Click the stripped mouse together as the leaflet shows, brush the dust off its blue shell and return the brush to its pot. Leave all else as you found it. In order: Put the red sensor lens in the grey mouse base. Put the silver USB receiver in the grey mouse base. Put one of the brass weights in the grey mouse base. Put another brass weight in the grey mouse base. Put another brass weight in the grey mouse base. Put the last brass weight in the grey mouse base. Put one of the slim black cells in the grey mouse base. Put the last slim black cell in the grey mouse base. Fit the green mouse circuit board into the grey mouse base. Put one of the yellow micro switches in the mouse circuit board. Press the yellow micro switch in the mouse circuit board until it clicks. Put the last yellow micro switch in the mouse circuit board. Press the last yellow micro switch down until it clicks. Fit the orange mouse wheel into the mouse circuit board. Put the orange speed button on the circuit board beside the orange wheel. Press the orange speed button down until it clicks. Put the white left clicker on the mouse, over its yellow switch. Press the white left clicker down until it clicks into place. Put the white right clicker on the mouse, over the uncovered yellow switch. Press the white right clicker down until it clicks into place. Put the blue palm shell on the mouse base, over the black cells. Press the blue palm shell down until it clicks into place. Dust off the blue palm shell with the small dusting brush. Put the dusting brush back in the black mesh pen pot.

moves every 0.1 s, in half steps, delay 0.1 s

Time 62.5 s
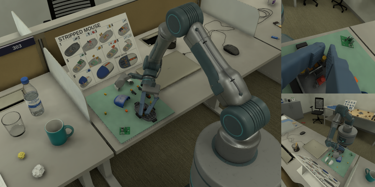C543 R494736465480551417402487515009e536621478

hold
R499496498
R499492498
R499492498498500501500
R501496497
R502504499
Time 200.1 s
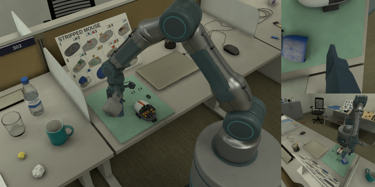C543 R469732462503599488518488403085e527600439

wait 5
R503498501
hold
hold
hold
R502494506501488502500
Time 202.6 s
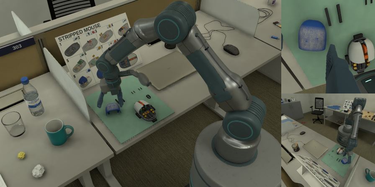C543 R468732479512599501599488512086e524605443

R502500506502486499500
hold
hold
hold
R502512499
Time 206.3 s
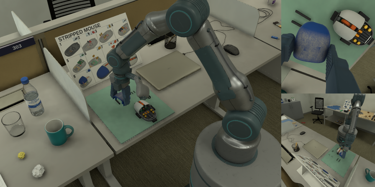C543 R477726476505600495573493432068e533597441

R526486490496570501500
R526490490496568501500
R523496489496568501500
R525500488498570501500
R525502488497572499500
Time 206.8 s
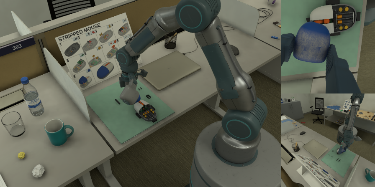C543 R483723473499600492511492401068e541592439

R526504490496572500500
R524504490496570500500
R524504490496568500500
R525506488496570500500
R526506490497568499500
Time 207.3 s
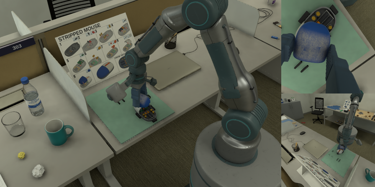C543 R489725470494599490448488415068e545590438

R520508492497554499500
R512512493497536499500
R507524495498518501500
R506532498500508500500
R504530499
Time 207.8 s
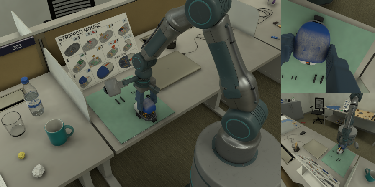C543 R492729468491599490421487440068e545590439

R502522499
R502516499
R502514499
R502510499
R502502499500502500500
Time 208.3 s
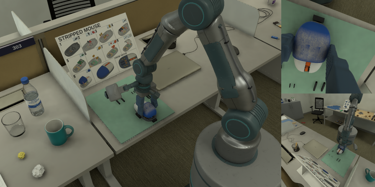C543 R493735468491599490420487441069e542592442

hold
hold
R503500501503500501500
R503502501503502503500
R502504499
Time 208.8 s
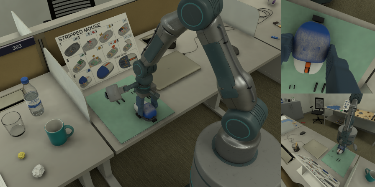C543 R493736468491599491420488441069e541593442

R502506499
hold
hold
R502498499
R502494499
hold
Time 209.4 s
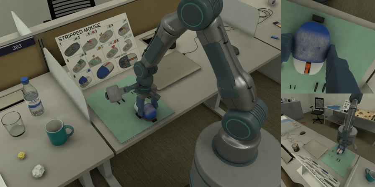C543 R493737468490599492420488442070e541593442

R502496499499498503500
R502502499
R502506499
hold
hold
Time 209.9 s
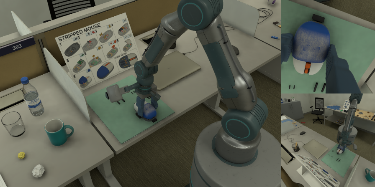C543 R493737468489599491420486441070e541593442

R502502499
R502496499
R502490499
R502488499
hold
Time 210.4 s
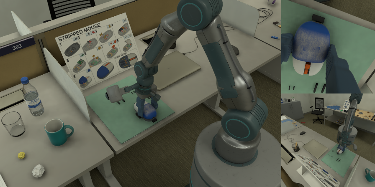C543 R493737468489599491420486441070e542593442

R502500499
R502506499
R502506499
hold
hold
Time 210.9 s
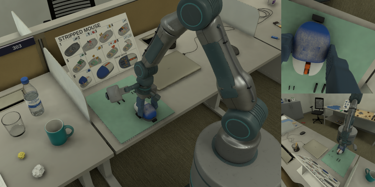C543 R493737468489599491420486441070e541593442

hold
R502500499
R502502499500500500511
R502502499
hold
hold
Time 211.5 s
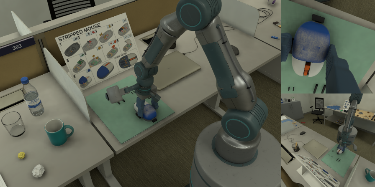C543 R493738468489599491420486441080e540593443

hold
R502494499
R501490497
R501478497
R502466499
R502460499
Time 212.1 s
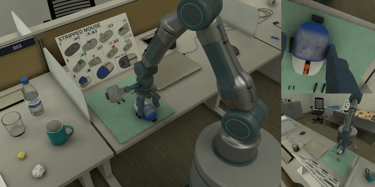C543 R493736468489599491420486441081e541593442

R504464500502500499495
R519478510507502495500
R535494518512502491500
R543502522513500489500
R543502522513500489500
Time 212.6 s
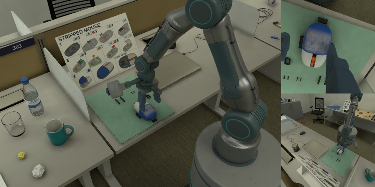C543 R496730470493600496419491442076e547589438

R529504514
R512508504504500499500
R502514499502500499500
R502516499
R501520497
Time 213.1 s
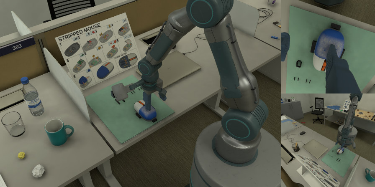C543 R502732473497600502419499441076e547589438

R503524497
R502524499
hold
hold
R502508499
R502490499
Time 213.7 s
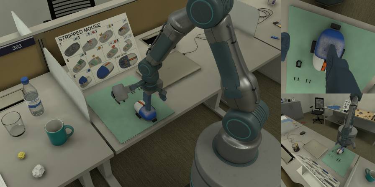C543 R502732473497600502419499441076e546589439

R502468499
R503450497
R503462497
R502484499
hold
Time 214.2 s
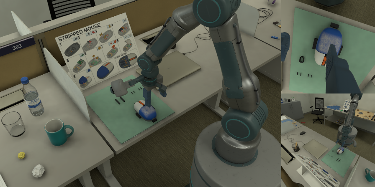C543 R502725473498600502419499441076e551586435

R502498499
hold
hold
hold
R501498497
hold
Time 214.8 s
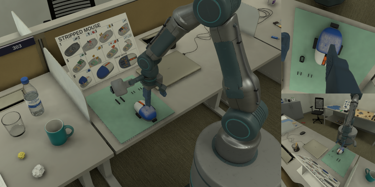C543 R502725473498600502419499441076e551586435

hold
hold
B501497500
B502486500
B505472501
B507458501
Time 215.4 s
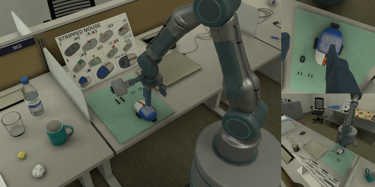C543 R503725474498600502419500441076e553586436

B509448502
B510442502
B511441502
B510443501
B508450501
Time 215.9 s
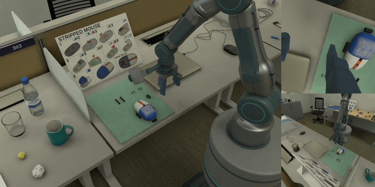C543 R522725493498600502419499441076e571586455

B506461501
B504475501
hold
hold
hold
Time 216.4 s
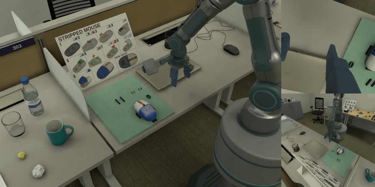C543 R534725506498600501420499440076e583586468

hold
hold
hold
R501498502
R503494518500506500500
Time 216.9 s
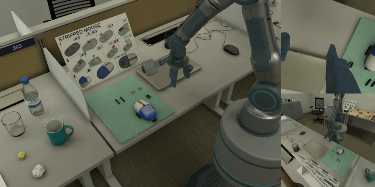C543 R534725505498600502420499440076e583586468

R505488541501514502480
R507484566501524502500
R507480583499530503500
R508478602500536504500
R510476612501540504500
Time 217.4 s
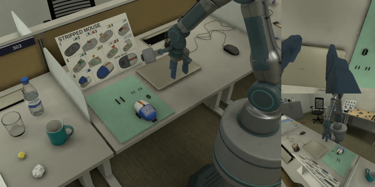C543 R535722520497600501410497456056e584587473

R510476617501540504500
R509478615501540504500
R509480615501540504500
R508480613501540504500
R509482615501540504500
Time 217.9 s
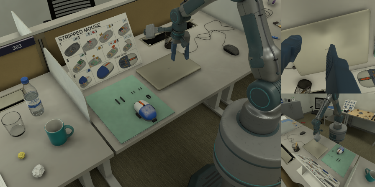C543 R537717551494600502400494492056e585593486

R510482618503540503500
R509484619503540503500
R507486616502540506500
R507488616502540506500
R508490617502540506500
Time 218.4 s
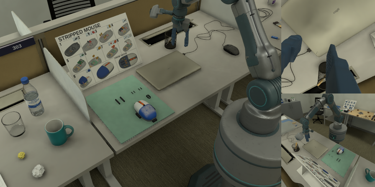C543 R540713582491600505405491529056e585603502

R508490617501538504500
R508492613502538506500
R506492603502534506500
R505494588501530504500
R502494566501522504500
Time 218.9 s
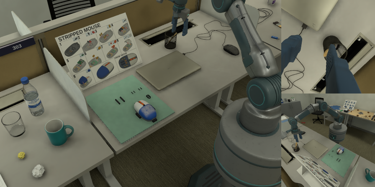C543 R543711611490599507420487559056e585620519

R502496544503514503500
R502496521503508501500
R500498504
hold
hold
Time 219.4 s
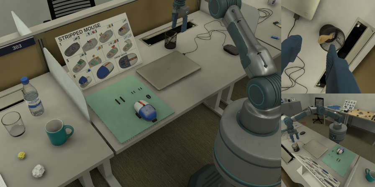C543 R543711620489599508427486567056e584631526

hold
hold
R499496496
R498496494
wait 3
R502502493508498510471
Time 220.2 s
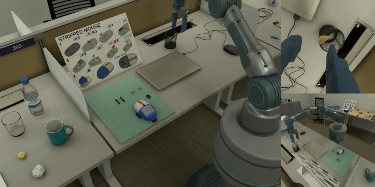C543 R543711620489599509426486566056e584630526

R504506490516496517500
R507502486520494522500
R506504487518496523500
R505506485518496523500
R505506485518496523500
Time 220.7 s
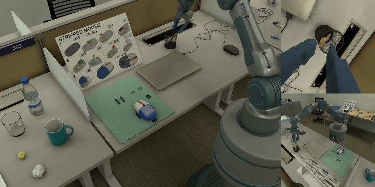C543 R544713617473594521428465561027e590618520

R506504487518494523500
R504506488517496521500
R500512496511498513500
R494516500
R487520505
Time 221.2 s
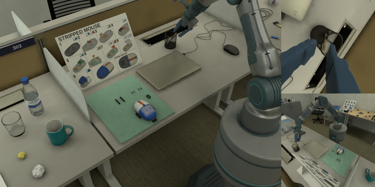C543 R545716616458584533434446552027e595611515

R487520505
R490520506
R491520504
R496512500
R504506494
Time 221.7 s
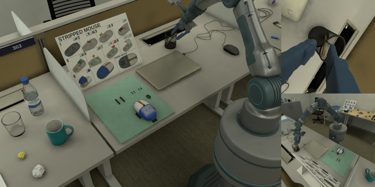C543 R542722618458585533433447552027e593616519

R506500493
R504500494
hold
R501498497
hold
R501496497500500500474
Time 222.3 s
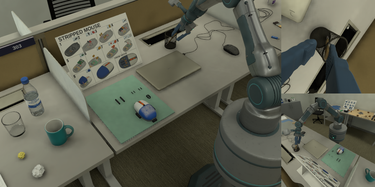C543 R543723617458585533434447552027e594616519

hold
hold
hold
hold
hold
hold
